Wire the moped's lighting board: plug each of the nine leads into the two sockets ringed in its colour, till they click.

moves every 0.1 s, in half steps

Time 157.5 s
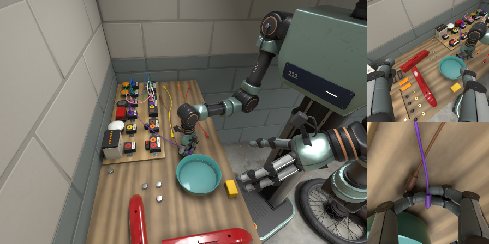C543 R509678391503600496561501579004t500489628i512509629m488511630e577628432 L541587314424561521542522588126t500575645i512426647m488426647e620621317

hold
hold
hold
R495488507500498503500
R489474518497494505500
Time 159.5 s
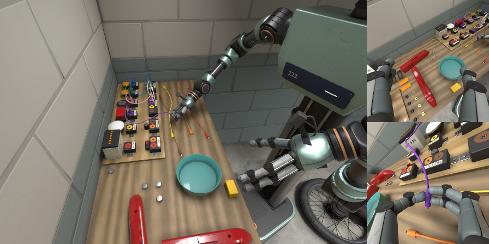C543 R490664438433547443471555579004t500489628i512509630m488511631e582593511 L541587315424561521542522588126t500575645i512426647m488426647e620621316

R485484568483536535500
R483480572492538541500
R480480569508540540500
R479482568521542540500
R479482565530542538500
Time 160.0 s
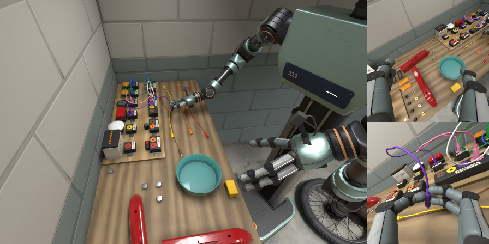C543 R484659457406520471482543589004t500489628i512509630m488511631e592599508 L541587315424561521542522588126t500575645i512426647m488426647e620621317

R475480560537542531500
R469482563545548525500
R460482558547550518500
R433482554549552511500
R407482545544546505500
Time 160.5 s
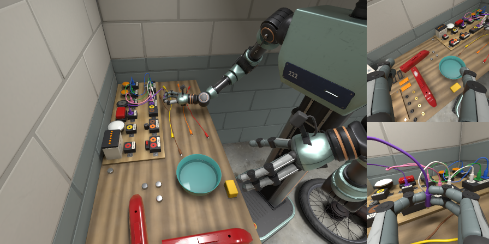C543 R471655474402505517517504598004t500489628i512509630m488511631e592611496 L541587315424561521542522588126t500575645i512426647m488426647e620621317

R400490527530530501500
R414502510514514498500
R442506502506504498500
R466504500
R484500500
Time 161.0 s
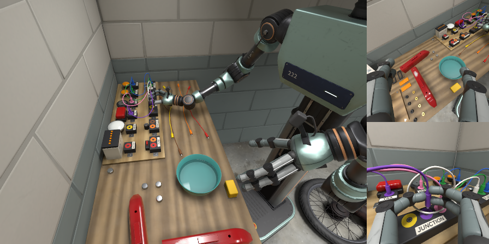C543 R454656476404504528527494596004t500489628i512509630m488511631e578618484 L541587315424561521542522588126t500575645i512426647m488426647e620621317

hold
hold
hold
hold
hold
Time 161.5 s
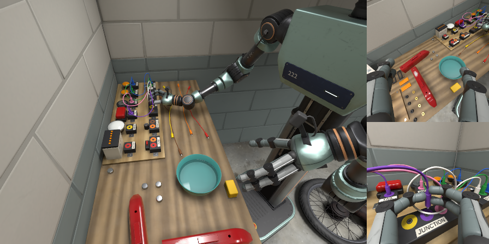C543 R454656477404504527527494596004t500489628i512509630m488511631e577618484 L541587315424561521542522588126t500575645i512426647m488426647e620621317

R504496499
hold
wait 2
R502502499497500500500t500518488i500485492m500483490
R503508497495502497500t500520486i500484490m500481488
R503512497t500520485i500483490
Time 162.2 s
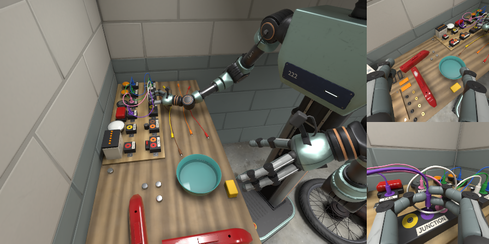C543 R454657476404505528528495596003t500489628i512509630m488511630e578618483 L541587315424561521542522588126t500575645i512426647m488426647e620621317

R503514497497500500500i500483489m500480488
R502514499
R502514499
R503514500
R504516502499500498500
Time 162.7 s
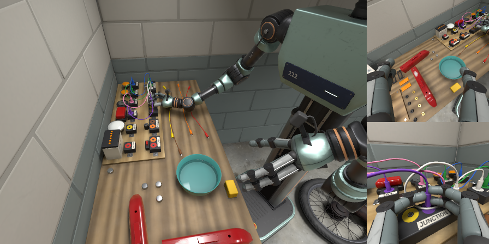C543 R454660476404505528528497596003t500489629i512508630m488511631e577620481 L541587315424561521542522588126t500575645i512426647m488426647e620621317

R507522502499500496500
R508526504
R510532505498502494500
R509534508
R511534507499500493500
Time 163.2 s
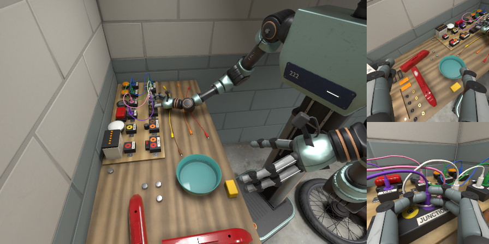C543 R454663476404507528528497596003t500489629i512508629m488510631e576620479 L542587314424561521542522588126t500575645i512426647m488426647e620621317

Rt500521483m500480487
hold
hold
R507520505499502498500
R504510502500500500500
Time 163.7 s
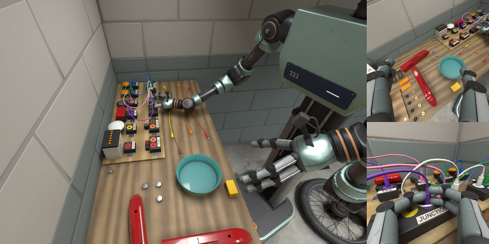C543 R454663476404507528528497596003t500489629i512508630m488510631e576620480 L542587314424561521542522588126t500575645i512426647m488426647e620621317

R501502502498500501500
R500496500500500503500
R500494500
R500494500
Rt500515489i500489493m500486491
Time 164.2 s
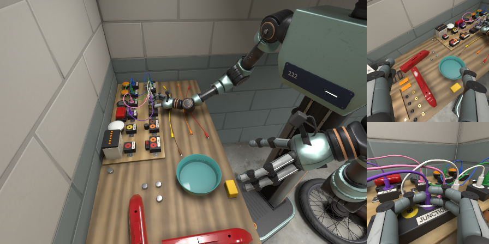C543 R454662476404506528528497596003t500489629i512508630m488510631e577620480 L541587315424561521542522588126t500575645i512426647m488426647e620621317

Rt500504496i500499498m500497496
Rt500495500i500507500m500505499
Rt500493501i500508501m500506500
Rt500493501i500508502m500506500
Ri500504502m500503501
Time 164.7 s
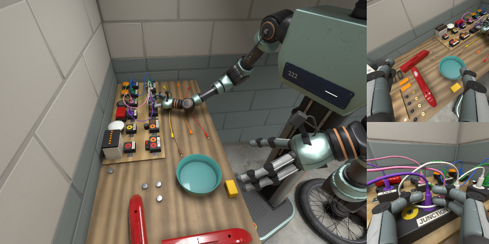C543 R454662476404506528528497596016t500483629i512516630m488516630e577620480 L541587315424561521542522588126t500575645i512426647m488426647e620621317

Rt500496500i500501500m500501500
R504496499t500498500
R517494499m500499500
R534490500500498500500
R564482504498498501500t500500501
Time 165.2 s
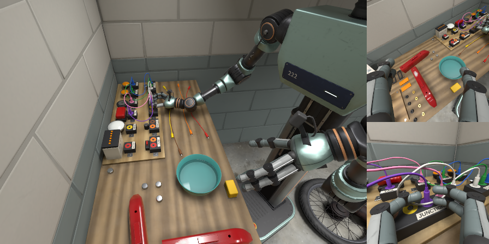C543 R458661476404506527527497596018t500481629i512516630m488516631e580620482 L541587315424561521542522588126t500575645i512426647m488426647e620621317

R592474506497496505500t500502500
R621476491495494507500
R629480472504486505500
R598488458537470495500
R555494456575454486500
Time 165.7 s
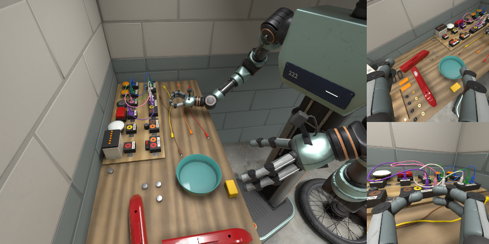C543 R485656470401504513512482598017t500482629i512516630m488516631e600612495 L541587315424561521542522588126t500575645i512426647m488426647e620621317

R526500457596446487500
R514502461599446490500
R511504467600446497500
R510502465601444501500
R508502467597444507500
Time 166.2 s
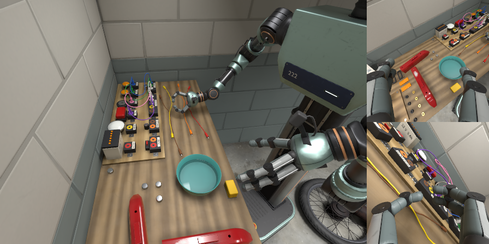C543 R488658459405517473472414542016t500482629i512516630m488516631e596598508 L541587315424561521542522588126t500575645i512426647m488426647e620621317

R507500465597444512500
R506502466594442518500
R504502465595438522500
R501502467590438526500
R501500465589434527500
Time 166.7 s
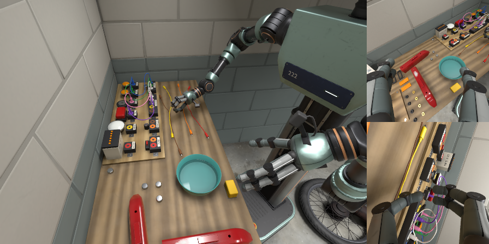C543 R489659450423536448492413451016t500482629i512516630m488516631e583585515 L541587315424561521542522588126t500575645i512426647m488426647e620621317

R502502462584432525500
R502502459578432521500
R500502463568436513500
R500502466558446503500
R499502474550456500500
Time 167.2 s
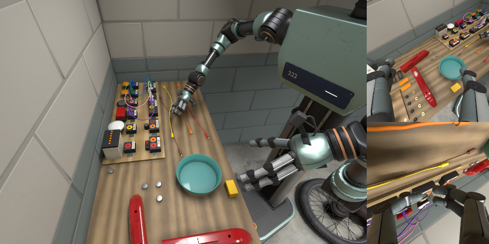C543 R489662441449564442538457418016t500482629i512516630m488516631e567576516 L541587315424561521542522588126t500575645i512426647m488426647e620621317

R499500480547462500500
R500500482548458501500
R500500479551452504500
R502500475552442506500
R501500470554434504500
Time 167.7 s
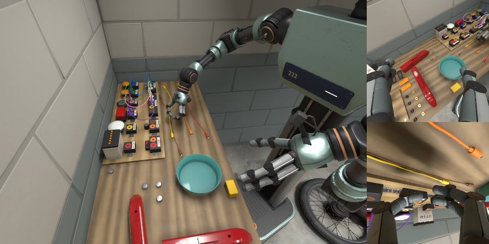C543 R489663436468585458573494432016t500482629i512516630m488516631e566587510 L541587315424561521542522588126t500575645i512426647m488426647e620621317

R501502470547438502500
R503504476534450500500
R505504478527458498500
R503504479526460496500
R502504480523462496500
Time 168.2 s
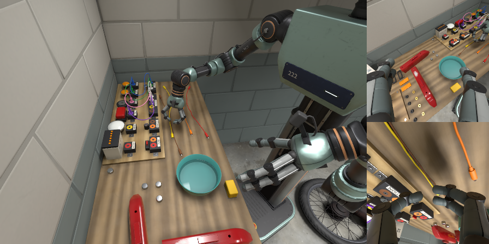C543 R489664429484595473595507469016t500482629i512516630m488516631e564608492 L541587315424561521542522588126t500575645i512426647m488426647e620621317

R502504480520464496500
R502506477519464494500
R502506477520464493500
R501512470519462492500
R501518465516462491500
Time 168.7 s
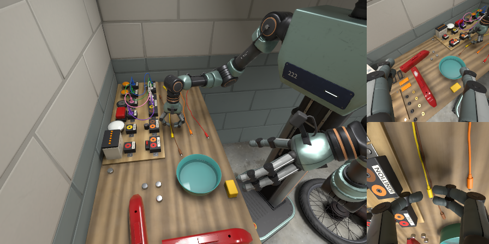C543 R489667423497599486600503503016t500482629i512516630m488516631e560618472 L541587315424561521542522588126t500575645i512426647m488426647e620621317

R503520469511474491500
R503518482506486495500
R502512493
R502504499500498500500
hold
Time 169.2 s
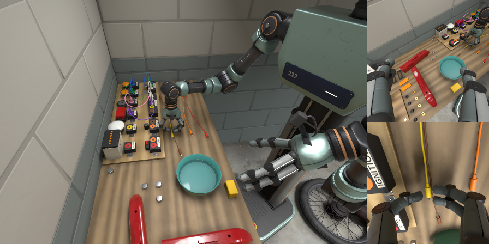C543 R489671420502599490599499513016t500482629i512516630m488516631e559621462 L541587315424561521542522588126t500575645i512426647m488426647e620621317

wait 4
R501498502
hold
hold
hold
R502508499502498496500
R503520497504496492500
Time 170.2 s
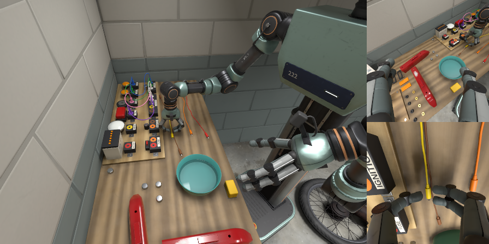C543 R489672420504600491599497514016t500482629i512516630m488516631e558621461 L541587315424561521542522588126t500575645i512426647m488426647e620621317

R503526495502496490500
R505526496
R503522497
R503516500500500500500
R503508500
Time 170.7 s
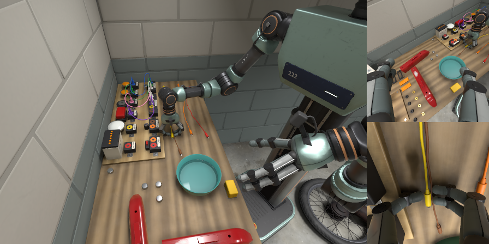C543 R489678419508599491599494515016t500483629i512516630m488516631e557621458 L541587315424561521542522588126t500575645i512426647m488426647e620621317

hold
hold
Rt500503501i500496501m500496500
Rt500504501m500495500
Ri500495501m500495500
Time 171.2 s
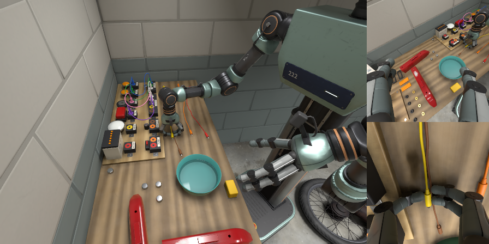C543 R489678419507599491599494515010t500486629i512513631m488513631e557621457 L541587314424561521542522588126t500575645i512426647m488426647e620621317

Rt500504500i500495500m500495500
Rt500498500i500495500m500499500
Ri500494500
R501502502
Ri500494500
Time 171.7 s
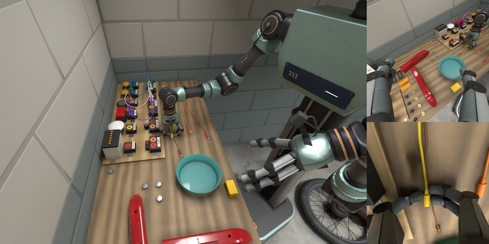C543 R489678419508599492599494515009t500484630i512509631m488512631e557621457 L541587314424561521542522588126t500575645i512426647m488426647e620621317

Ri500494500
hold
Ri500494500
hold
Ri500494500
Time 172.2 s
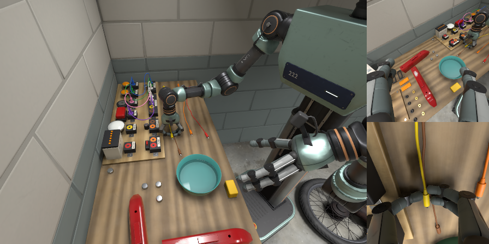C543 R489678419507599492599494515009t500483630i512506631m488512631e557621457 L541587314424561521542522588126t500575645i512426647m488426647e620621317

Rt500504499i500497499m500498499
Rt500510496i500493496m500493497
Rt500514492i500490493m500489494
Rt500515491i500488492m500489494
Ri500487492
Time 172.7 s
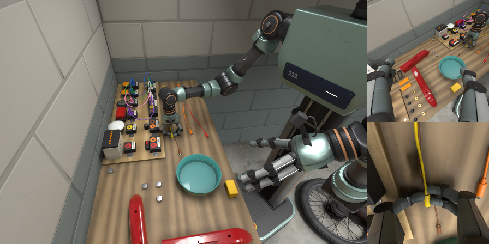C543 R489678419507599492599494515004t500487628i512506631m488509630e557621457 L541587314424561521542522588126t500575645i512426647m488426647e620621317

Rt500513493
hold
Rm500489494
hold
hold
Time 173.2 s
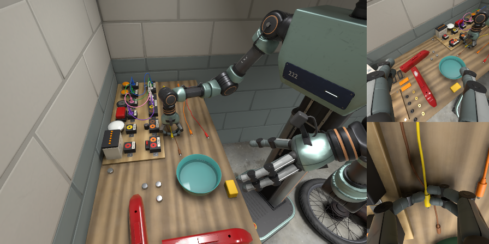C543 R489678419507599492599494515004t500487628i512506631m488509630e557621457 L541587314424561521542522588126t500575645i512426647m488426647e620621317

hold
hold
hold
hold
hold
R501492502
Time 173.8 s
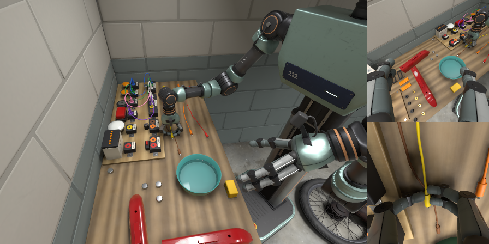C543 R489678419507599492599494515004t500487628i512506631m488509630e557621457 L541587314424561521542522588126t500575645i512426647m488426647e620621317

R497480500
R483460499
R469448495
R462452493
R464466494
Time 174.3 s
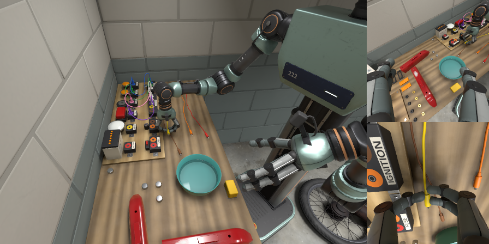C543 R484669418508599491599494515004t500487629i512506631m488509630e552619456 L541587315424561521542522588126t500575645i512426647m488426647e620621317

R476480497
hold
hold
hold
hold
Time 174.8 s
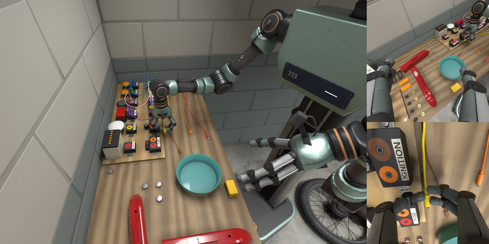C543 R480667418508599491599494515004t500487629i512506631m488509630e549617454 L541587315424561521542522588126t500575645i512426647m488426647e620621317

hold
R503500500
hold
hold
hold
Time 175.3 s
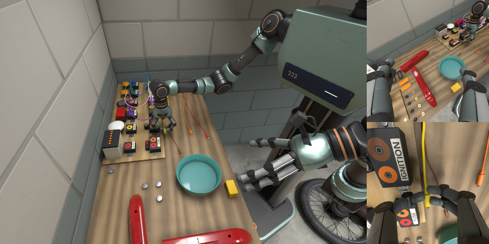C543 R480667418508599491599494515004t500487629i512506631m488509630e549617454 L541587315424561521542522588126t500575645i512426647m488426647e620621317

R504490499504496505500
R506480500508492509500
R510472499517486523500
R512466498527480538500
R514464498532484557500
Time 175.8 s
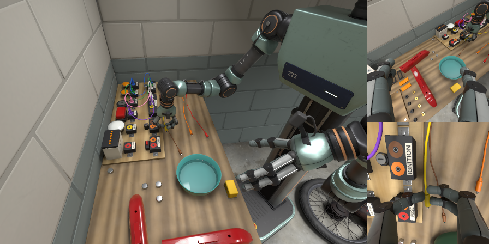C543 R481662418488599505596510526004t500487629i512506631m488509630e555621453 L541587315424561521542522588126t500575645i512426647m488426647e620621317

R513462500531492571500
R511466504530496579500
R505472509532498581500
R503474513540490578500
R502474514552478574500
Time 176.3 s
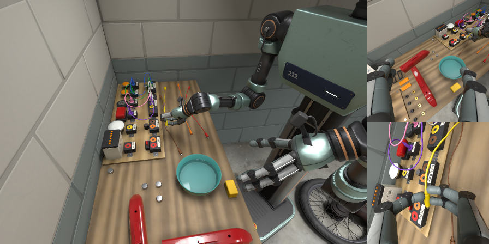C543 R481653420429564528569558543004t500487629i512506631m488509630e588630442 L541587314424561521542522588126t500575645i512426647m488426647e620621317

R501474507564464563500
R503476497577454553500
R498474494583450542500
R489474499586450537500
R456474506578458531500
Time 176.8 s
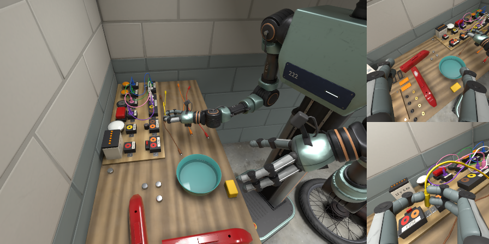C543 R479645420402511517519526595004t500487629i512506631m488509630e606629446 L541587314424561521542522588126t500575645i512426647m488426647e620621317

R418476509565470524500
R384492509541484515500
R369520506521496500500
R372536507509502492500
R382542506505504488500
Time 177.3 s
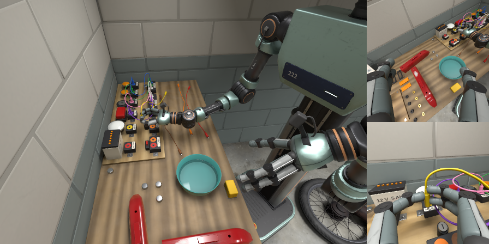C543 R448648422400502509509500600004t500487629i512506631m488509630e579629452 L541587314424561521542522588126t500575645i512426647m488426647e620621317

R407540508502504487500
R427532507501502489500
R450524506499502490500
R467512504
R484504503499500496500
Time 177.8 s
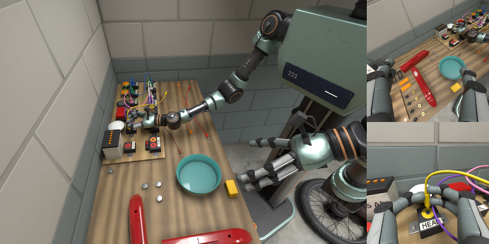C543 R433655423401509511511498599004t500487629i512506631m488509630e561624445 L541587315424561521542522588126t500575645i512426647m488426647e620621317

R496500501
hold
hold
R503502500497500500500t500516490i500485490m500487492
R503508500492500499500t500520486i500481487m500483489
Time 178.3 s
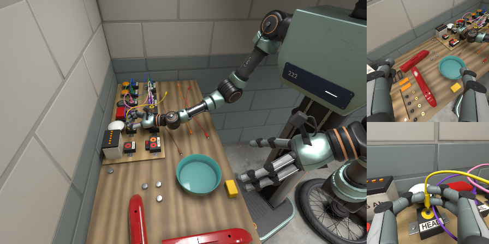C543 R432656423401511511511500599003t500487629i512506631m488509630e560624445 L541587315424561521542522588126t500575645i512426647m488426647e620621317

R503514500t500521485i500480486m500482488
R503516500496502501500
R503514500i500480486
R502512499t500521484
R502512499
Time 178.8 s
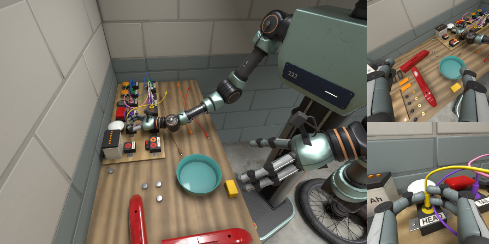C543 R432660423401510511512503599003t500487629i512505631m488509630e559623444 L541587314424561521542522588126t500575645i512426647m488426647e620621317

R503516500500498497500
R507522502
R507526502499500496500
R510530502499500496500
R510532502500500494500
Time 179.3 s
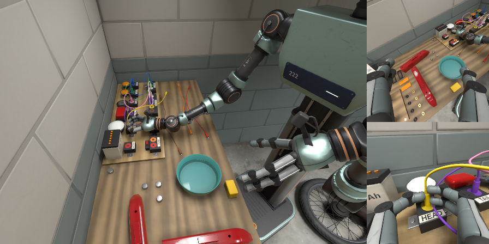C543 R432662423401511511511503599003t500487629i512505631m488509631e558623443 L542587314424561521542522588126t500575645i512426647m488426647e620621317

R513536502501500492500
R514540504
R514540504
hold
hold
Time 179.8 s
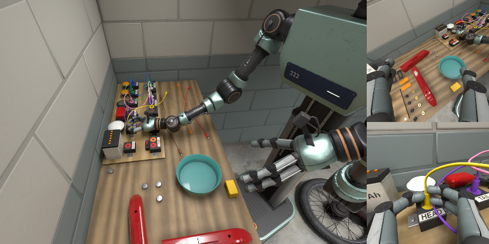C543 R433662424401512511512503599003t500487629i512505631m488509631e557622442 L542587314424561521542522588126t500575645i512426647m488426647e620621317

hold
R510528502500498494500
R506516500500498497500
R503506500500500500500
R500498500501500502500
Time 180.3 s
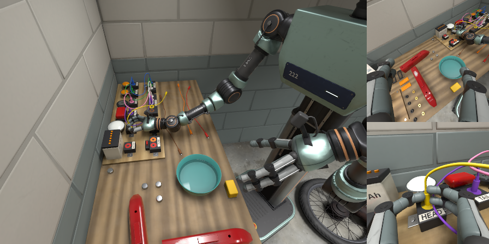C543 R433662423401512511511503599003t500487629i512505631m488510631e558623443 L541587314424561521542522588126t500575645i512426647m488426647e620621317

R500494500
R500494500t500522484m500481487
Rt500516489i500486491m500486491
Rt500505497i500500497m500497497
Rt500496500i500509499m500505499
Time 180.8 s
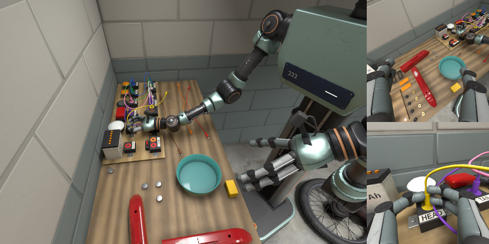C543 R432662423401512511511503599004t500487629i512507631m488510631e559623443 L541587315424561521542522588126t500575645i512426647m488426647e620621316

Rt500495501i500511499m500507499
Rt500495501i500510500m500507500
Ri500505501
Rt500499500m500501500
R504498502
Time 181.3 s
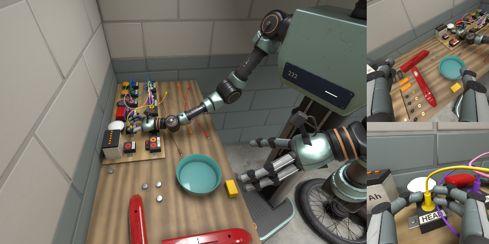C543 R432662423401511511511503599018t500482629i512517631m488517631e558623443 L541587315424561521542522588126t500575645i512426647m488426647e620621317

R517496501500500503500i500499500
R532494504m500499500
R562490511502500506500
R588484520503500510500
R618486534510502512500
